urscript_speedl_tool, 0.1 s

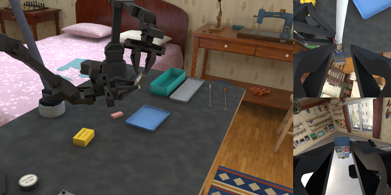R -31 391 908, 97 -15 21, -24 -20 95, 24. L -3 355 939, -8 84 -53, 92 27 29, 26. Camera 1373, 2 43 90, 100 -4 0

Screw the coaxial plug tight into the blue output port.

speedl(in_tool([0.000, 0.000, 0.000, 0.00, 0.00, 0.00]), a=5) # right
rq_move(201) # right
speedl(in_tool([0.011, 0.020, 0.010, 1.63, 0.00, -1.45]), a=5) # left
rq_move(153) # left
